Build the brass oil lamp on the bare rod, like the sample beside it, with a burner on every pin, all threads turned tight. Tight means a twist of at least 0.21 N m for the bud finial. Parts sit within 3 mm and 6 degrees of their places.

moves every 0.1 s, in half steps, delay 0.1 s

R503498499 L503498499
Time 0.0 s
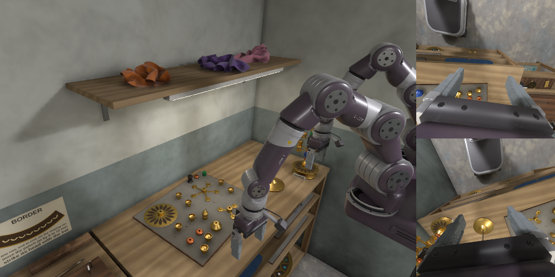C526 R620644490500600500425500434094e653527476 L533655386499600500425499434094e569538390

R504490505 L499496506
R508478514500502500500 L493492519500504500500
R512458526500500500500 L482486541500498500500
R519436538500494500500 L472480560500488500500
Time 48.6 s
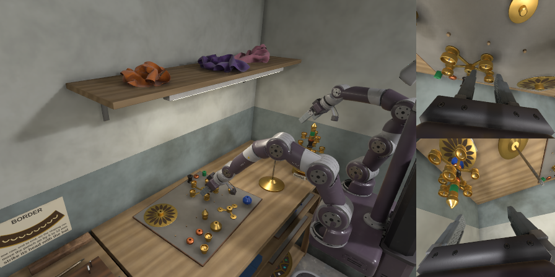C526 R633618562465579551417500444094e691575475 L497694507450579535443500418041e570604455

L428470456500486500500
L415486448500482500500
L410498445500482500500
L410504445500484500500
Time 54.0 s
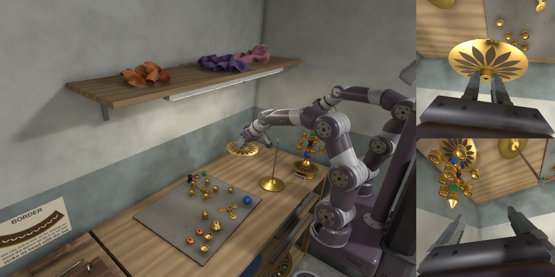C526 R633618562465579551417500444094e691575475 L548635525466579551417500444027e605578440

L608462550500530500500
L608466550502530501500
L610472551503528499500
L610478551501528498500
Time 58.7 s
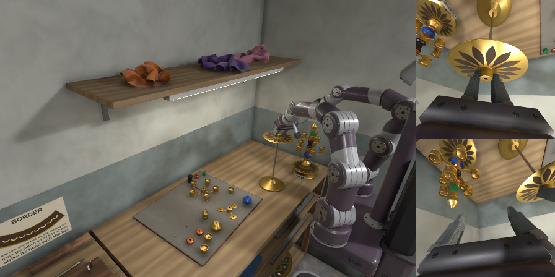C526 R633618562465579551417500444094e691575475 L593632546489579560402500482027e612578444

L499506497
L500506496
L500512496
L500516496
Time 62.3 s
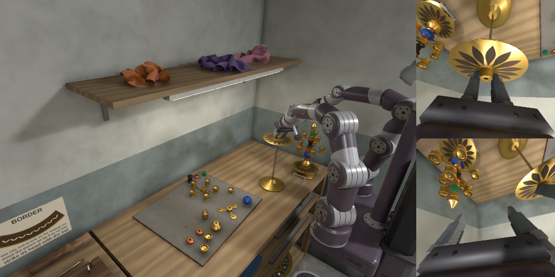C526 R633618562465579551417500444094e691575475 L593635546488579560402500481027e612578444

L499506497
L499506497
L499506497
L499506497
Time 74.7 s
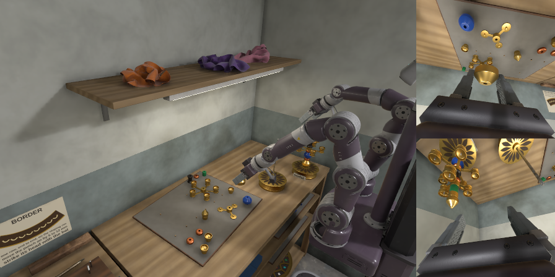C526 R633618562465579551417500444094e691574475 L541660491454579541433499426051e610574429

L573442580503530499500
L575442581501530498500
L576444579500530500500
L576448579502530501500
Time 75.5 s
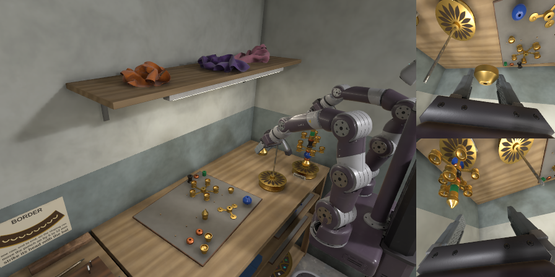C526 R633618562465579551417500444094e691574475 L571639523474579555409499458051e613573431

L577460580501526498500
L576466579503524499500
L570472573503522499500
L557482556502518501500
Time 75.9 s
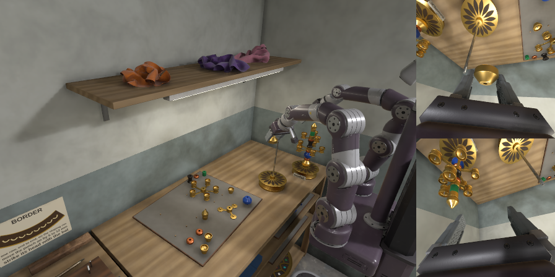C526 R633618562465579551417500444094e691574475 L587632539484579559403500474051e612574440

L540490538502512501500
L521494520
hold
hold
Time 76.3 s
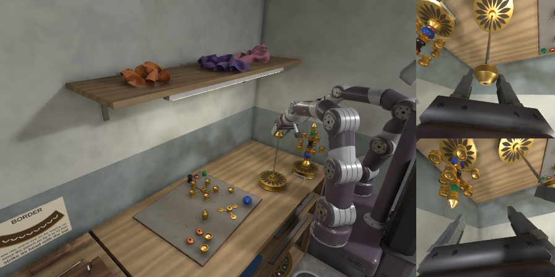C526 R633618562465579551417500444094e691574475 L594631546488579560402499481051e612575444

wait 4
L500496496
hold
hold
hold
L499498497
L499504497
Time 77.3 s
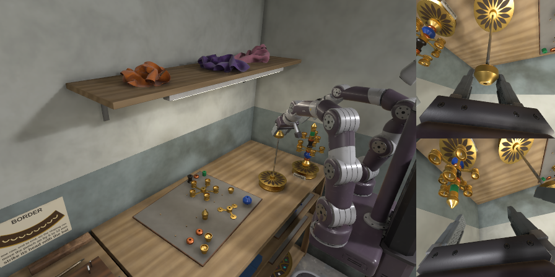C526 R633618562465579551417500444094e691574475 L593631546488579560402499481051e612575444

L500506496
L500508496
L502508497
L502508497
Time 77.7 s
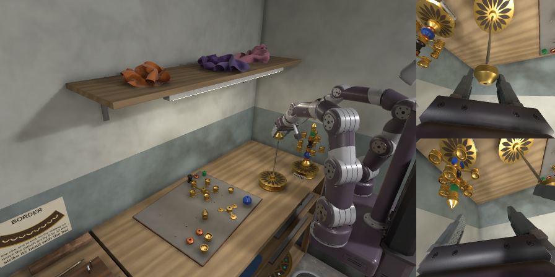C526 R633618562465579551417500444094e691574475 L593633545488579560402499481051e612575444

L500506496
L499506497
L499508497
L501510498
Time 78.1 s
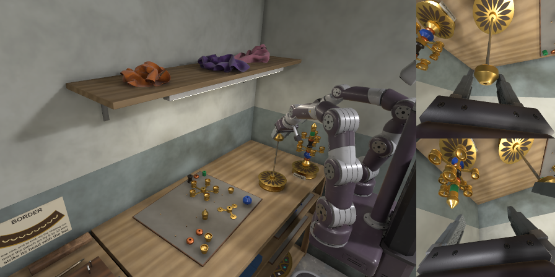C526 R633618562465579551417500444094e691574475 L593636545488579560402499481051e612575445

L501508498
L500508496
L500506496
L499506497
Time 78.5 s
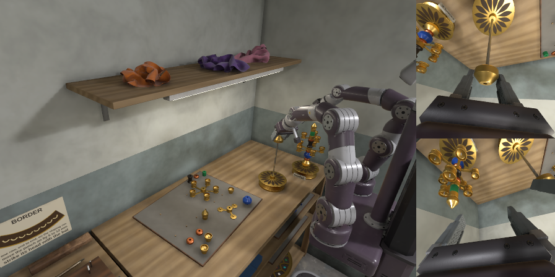C526 R633618562465579551417500444094e691574475 L594638545488579560402499481051e612575445

L501504498
L501502498
hold
hold
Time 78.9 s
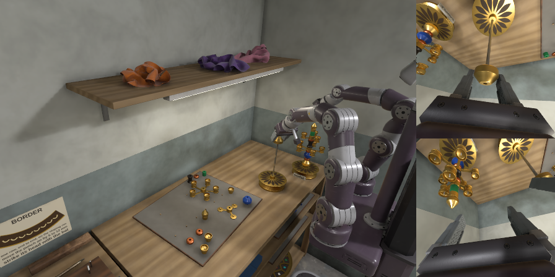C526 R633618562465579551417500444094e691574475 L594639545488579560402499481051e612576445

hold
L499514497501500498500
L499536497
L500560496
L500574496
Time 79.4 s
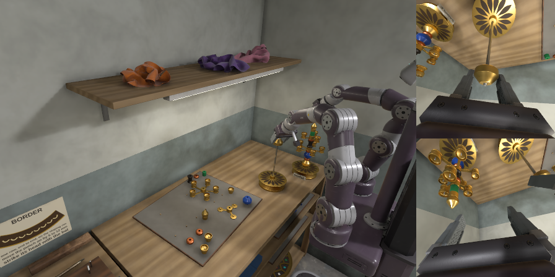C526 R633618562465579551417500444094e691574475 L594645546489579561402500481051e612577447

L500586496
L500588496
L500588496
L500588496
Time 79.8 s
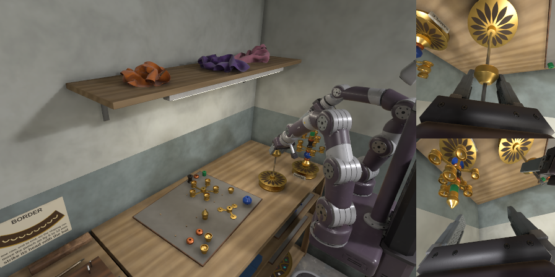C526 R633618562465579551417500444094e691574475 L594663546489579561402500481051e610581455

L500588496
L501588494
Re500502500 L501578494e490528550
L501568494e493528545
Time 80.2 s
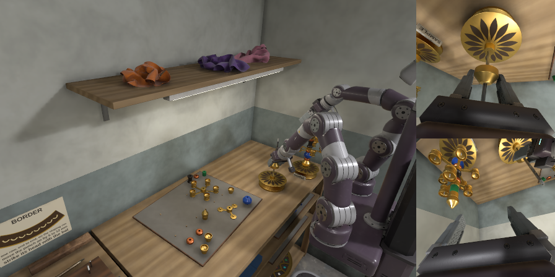C526 R633618562465579551417500444094e691575475 L594681546489578561402500481051e608587465

L501550494e495524532
L501530494e497516520
L501510494
hold
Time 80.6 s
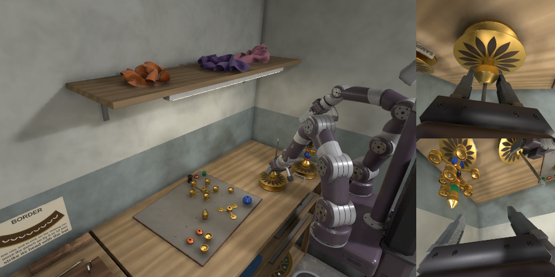C526 R633618562465579551417500444094e691575475 L594691546488578561402500481051e607590470

hold
L499496497500500500500
hold
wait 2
L501498498500500500511
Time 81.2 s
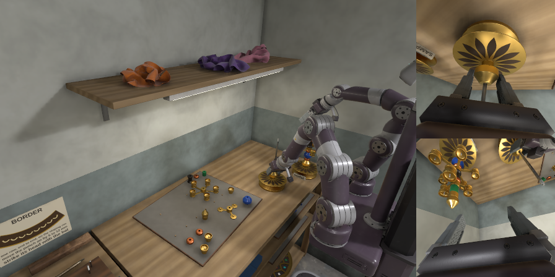C526 R633618562465579551417500444094e691575475 L594691546488579561402500481051e607591470

hold
L500498496
L501500479
L503500457
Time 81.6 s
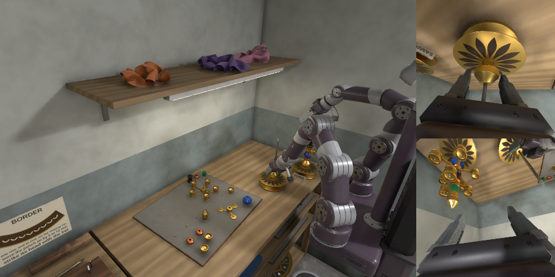C526 R633618562465579551417500444094e691575475 L594691545488578561402500481062e607590469

L492498432500496500500
L475498414498490499500
L454496406498482499500
L435494404500476500500
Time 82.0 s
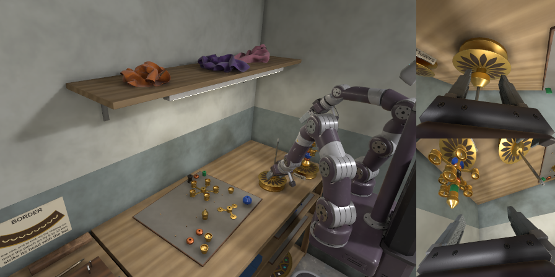C526 R633618562465579551417500444094e691575475 L591691531486579560403500477062e606586461

L421494407499472502500
L414496410499468502500
L410496414499466502500
L408496417499464502500
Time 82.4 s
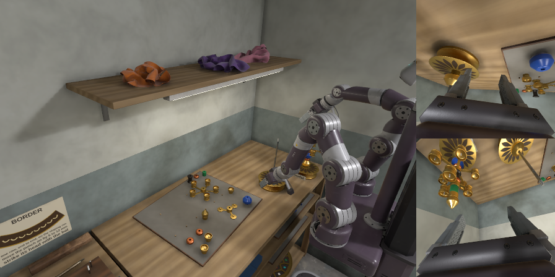C526 R633618562465579551417500444094e691575475 L575690512474578556409500458062e602582451

L405498421497462501500
L403498422498462499500
L400498422499462502500
L400500422499462502500
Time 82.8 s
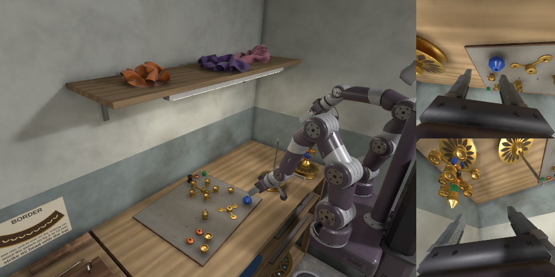C526 R633618562465579551417500444094e691575475 L556689496462579548423501437062e596582445

L399500424499462502500
L401502425499462502500
L400502427499464502500
L400504427499466502500
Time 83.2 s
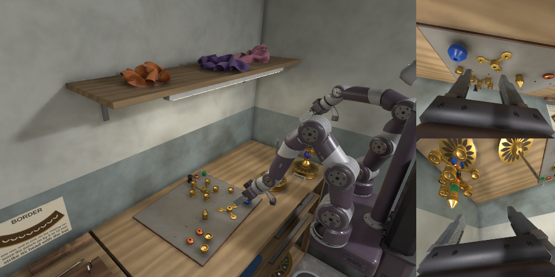C526 R633618562465579551417500444094e691575475 L535690481451579537441501419062e588583441

L400506427499468502500
L400508427499468502500
L400512427497470501500
L400516429499474502500
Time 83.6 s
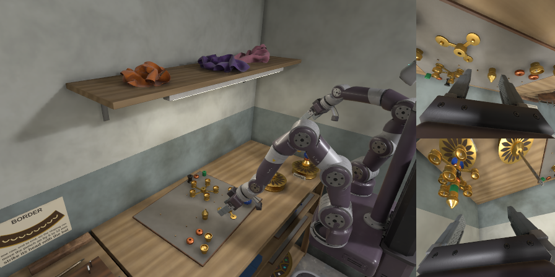C526 R633618562465579551417500444094e691575475 L515692467444579525460501408062e578587438

L406522431499476502500
L413526435499478502500
L432526446499482502500
L453522462499488502500
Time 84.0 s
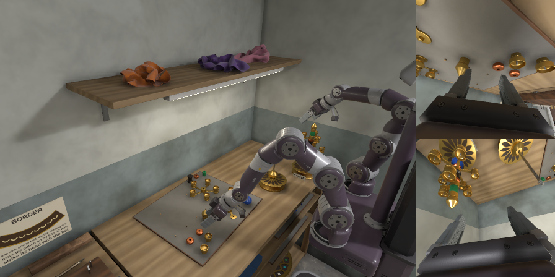C526 R633618562465579551417500444094e691575475 L496697454441579516475500403062e567594435

L478514479
L494504491
hold
L501498498
